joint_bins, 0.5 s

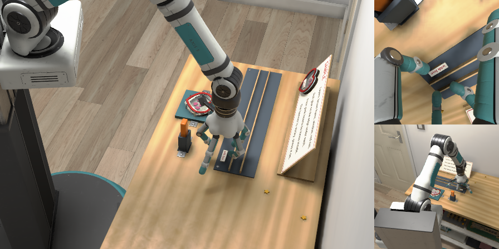R joints 21 48 98 0 33 -2, 570 -196 45, 0 0 -100, 95 -32 0, 47, tips 0 -31 134, 109 -35 133, 18 26 134, -19 26 134, -109 -35 133. Torso joints 744. Base. Camera 409 -1326 1273, 4 71 -70, 100 -6 -1

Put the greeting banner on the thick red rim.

127 137 122 128 125 129 41 128 133 128 128 128 128 124 123 128 131 123 128 128 128 128 128 128 128 128
